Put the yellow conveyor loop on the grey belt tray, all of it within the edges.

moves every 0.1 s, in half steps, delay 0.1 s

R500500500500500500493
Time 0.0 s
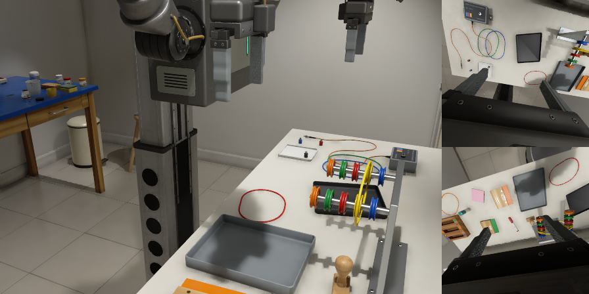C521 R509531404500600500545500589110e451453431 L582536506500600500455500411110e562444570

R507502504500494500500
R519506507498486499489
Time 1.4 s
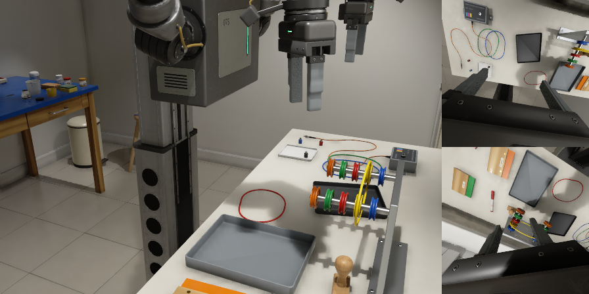C521 R537540414506600493470509595059e472457425 L582536506500600500455500411110e562444569

R549516518496462498500e537516489
R550518516496460498492e537522485
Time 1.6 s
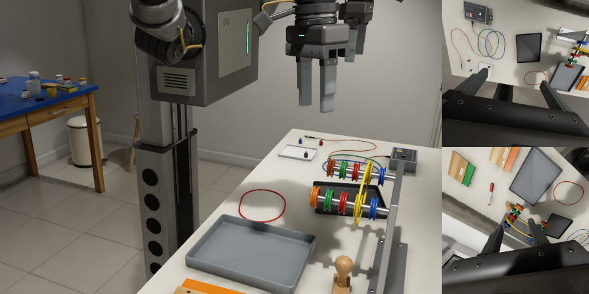C521 R542542416507599492458510590052e476459424 L582536506500600500455500411110e562444569

R550520516495462497500e537518489
R550520516495462497493e539516493
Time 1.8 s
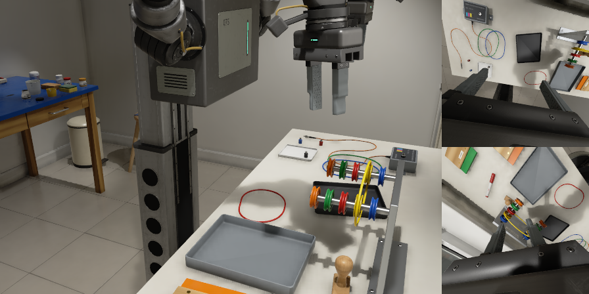C521 R547544417509599492446511583044e480461423 L582536506500600500455500411110e562444569

R551520519495462497500e539518493
R551520519496462498493e541524490
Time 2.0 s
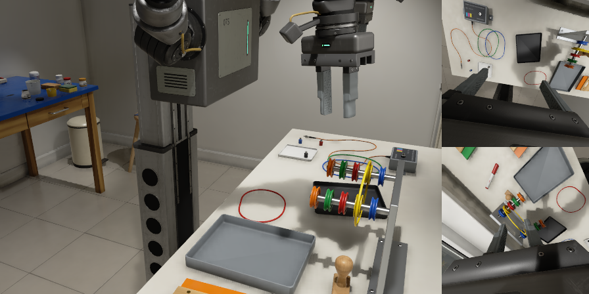C521 R553546419510599491435513575037e485462422 L582536506500600500455500411110e562444569

R549522518496462498500e539522493
R549526518496462498500e541522494
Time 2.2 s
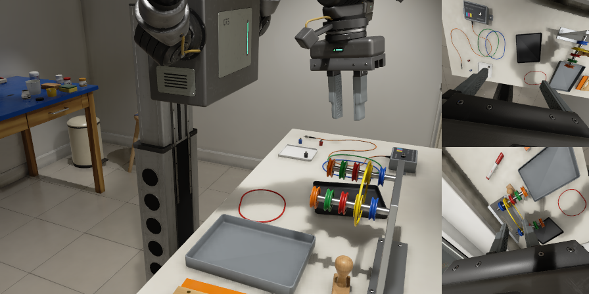C521 R557548420511599492428514568030e487463422 L582536506500600500455500411110e562444569

R549530518495462497500e539528493
R547534517496464498500e539528493
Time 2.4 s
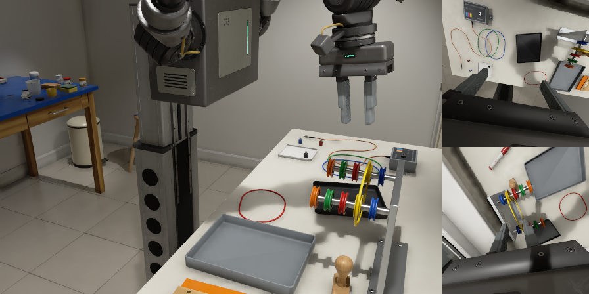C521 R561550422513599492420515557030e491466421 L582536506500600500455500411110e562444569

R536538514497472496500e532526494
R523540507499484497500
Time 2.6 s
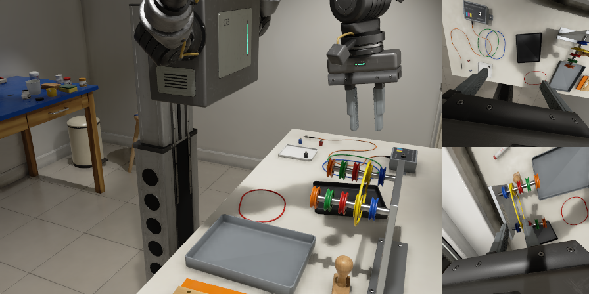C521 R567555424515599492412517545030e497470420 L582536506500600500455500411110e562444569

R507550504498492499500
R502558501
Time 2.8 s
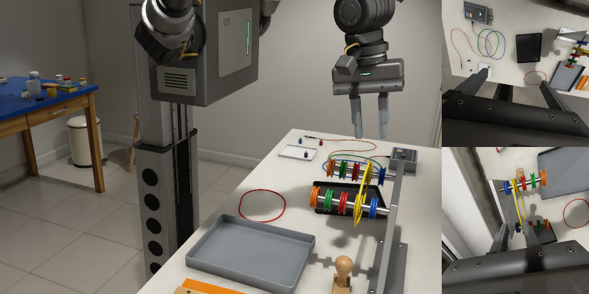C521 R568560424516598492411517542030e499472420 L582536506500600500455500411110e562444569

R499562502
R500554500
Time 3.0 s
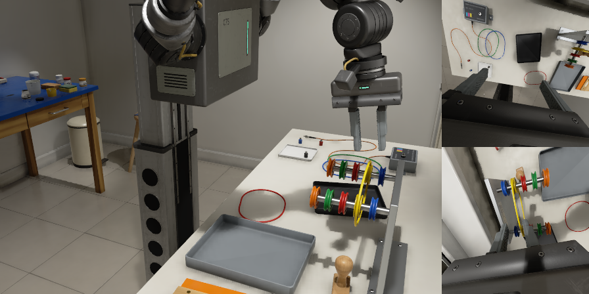C521 R568566424515598492411517542030e501475418 L582536506500600500455500411110e562444569

R500542500
R500530500
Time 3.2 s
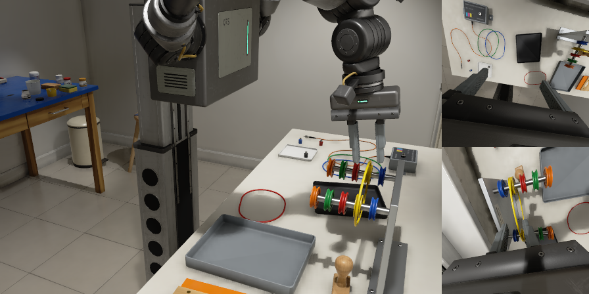C521 R568571424516598492411517542030e502477418 L582536506500600500455500411110e562444569

R499518502
hold
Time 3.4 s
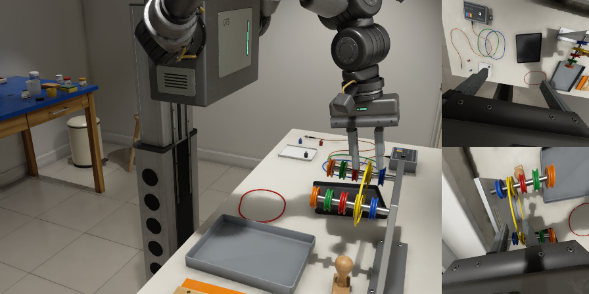C521 R568573424516598492411517542030e503479417 L582536506500600500455500411110e562444569

hold
R500498500500500500470
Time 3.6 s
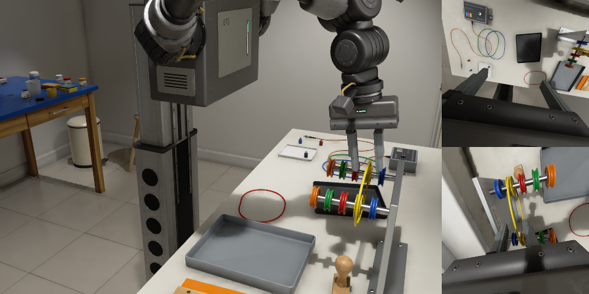C521 R568573424516598492411518542030e503479417 L582536506500600500455500411110e562444569

hold
hold
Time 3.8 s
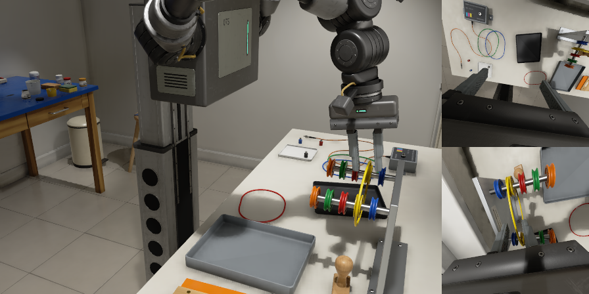C521 R568573424516598492411517542020e503479417 L582536506500600500455500411110e562444569

hold
hold
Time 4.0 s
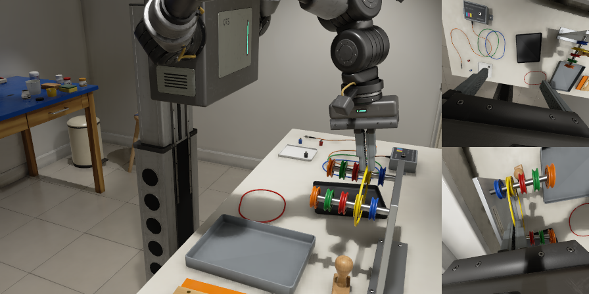C521 R568573424516598492411517542003e503479417 L582536506500600500455500411110e562444569

hold
R491502487
R482504469
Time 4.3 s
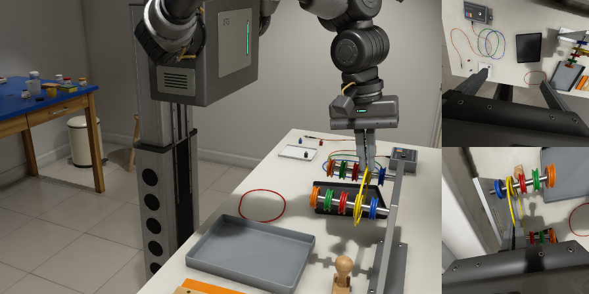C521 R568573424516598492411517542003e503479417 L582536506500600500455500411110e562444569

R475510452500506500500
R472512445500512500500e467520477
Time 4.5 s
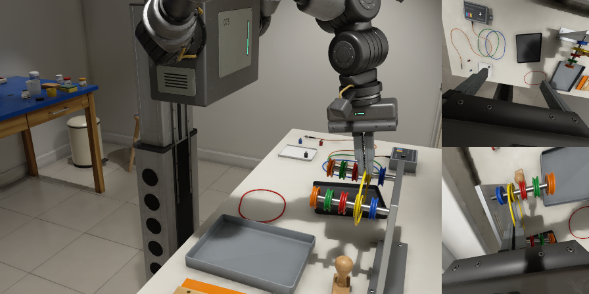C521 R565574419516598492411517543003e499480415 L582536506500600500455500411110e562444569

R470514444500518500500
R473512451500518500500
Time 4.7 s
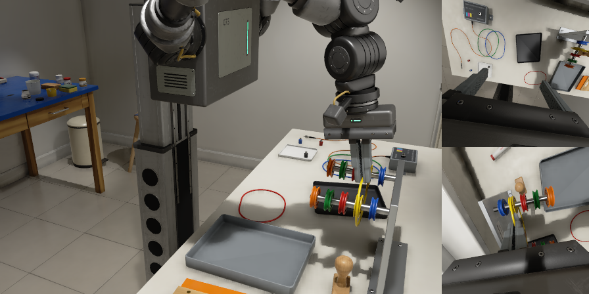C521 R562576413515598492414517548003e496482412 L582536506500600500455500411110e562444569

R473508464500522500500
R475504478500524500500
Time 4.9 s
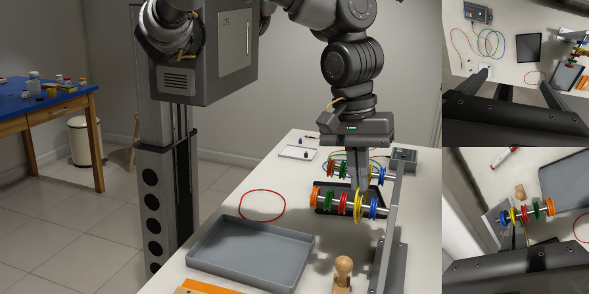C521 R560577409515599491418517554003e493483411 L582536505500600500455500411110e562444569

R474500494500524500500
R473500504500522500500
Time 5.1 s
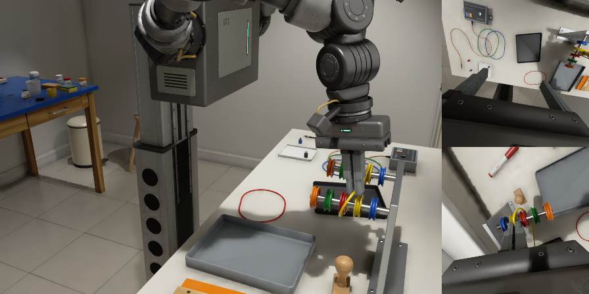C521 R558577408514598490422517560003e492483411 L582536506500600500455500411110e562444569

R476500512500518500500
R481500515500514500500
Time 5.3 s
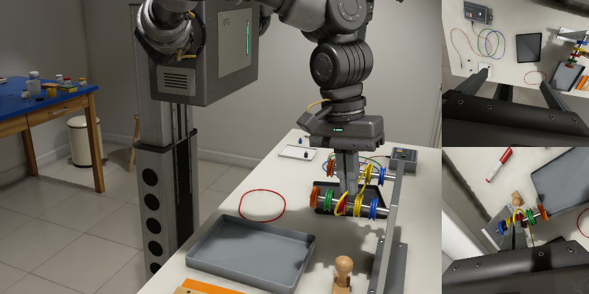C521 R554577409513598488427518566003e490483410 L582536506500600500455500411110e562444569

R492498521500506500500
R503498529499498502500
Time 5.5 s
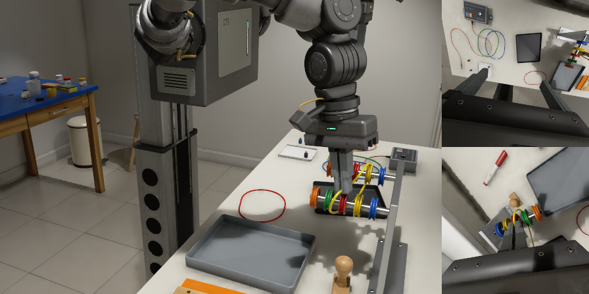C521 R553577411513598488429518568003e489483410 L582536506500600500455500411110e562444569

R518494540499492502500
R528492550500486500500
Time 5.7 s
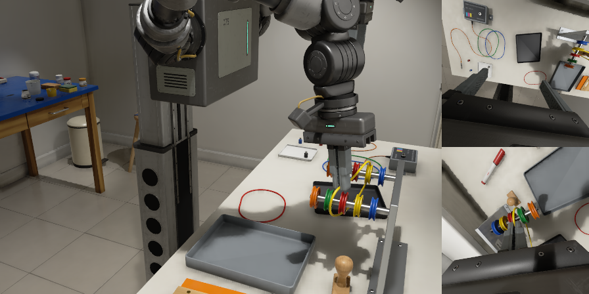C521 R555576415513598488427517567003e492482411 L582536506500600500455500411110e562444569

R540490563500480500500
R548492574500474500500
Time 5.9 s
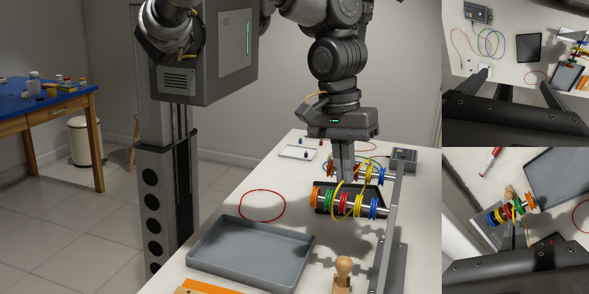C521 R558575420514598489423518562003e496480414 L582536506500600500455500411110e562444569

R551498580500472500500e560492528
R553504581502474501500e562500529
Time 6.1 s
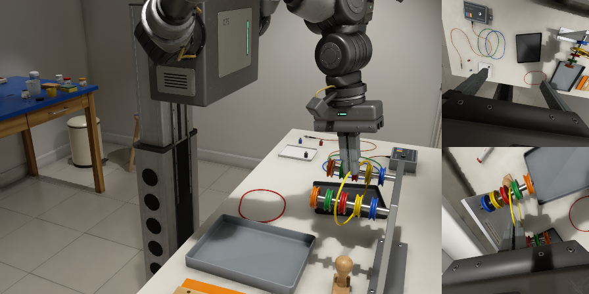C521 R562575426514598489419518556003e499479415 L582536506500600500455500411110e562444569

R546508573502476501500e556504526
R536508561501478498500e544516515
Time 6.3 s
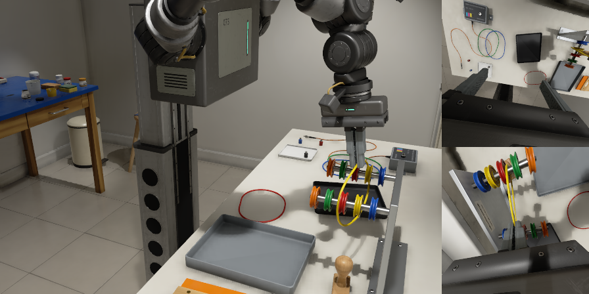C521 R568576435515599491414517548003e505479418 L582536506500600500455500411110e562444569

R519506546501478498500e524520501
R502504535500476500500e509516496
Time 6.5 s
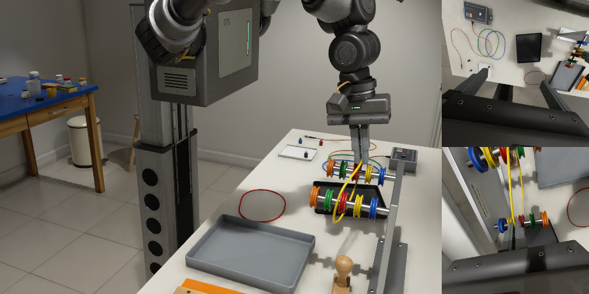C521 R571577441516598493410517540003e511481420 L582536506500600500455500411110e562444569

R483502525500472500500
R466500523500468500500
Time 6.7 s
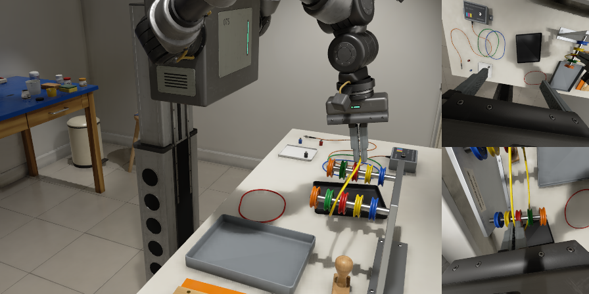C521 R571577443516599494407517534003e512482420 L582536506500600500455500411110e562444569

R458498521500464500500
R454498519500464500500
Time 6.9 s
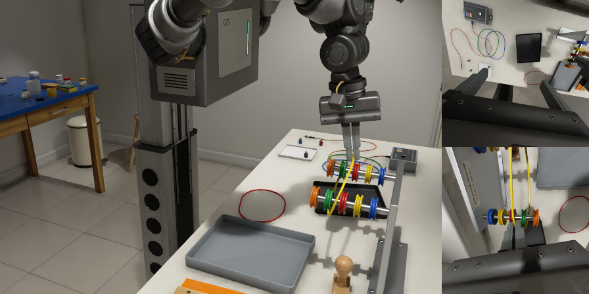C521 R567577446517598496404518522003e510482419 L582536506500600500455500411110e562444569

R455500518500464500500
R456500516502466501500
